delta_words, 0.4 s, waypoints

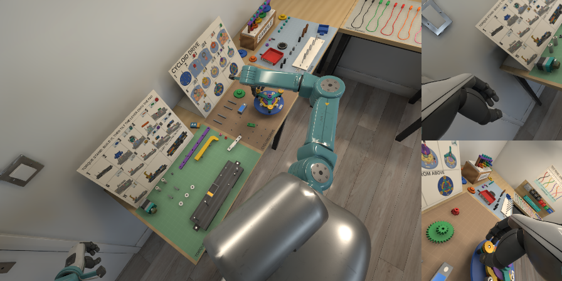R 121 824 703, 0 100 0, 63 0 77, 31, tips 15 24 125, 24 69 126, 6 70 126. L -496 773 2, 0 100 0, 63 -1 -78, 16, tips 15 -31 125, 24 -63 126, 7 -63 126. Base. Camera 916, -11 87 47, 99 13 0

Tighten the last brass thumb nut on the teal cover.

R right 0 ccw 53 close 1t500501500i499500500m501500500 L right 0 tipaway 0t500501500i500500500m500500500 B500500500
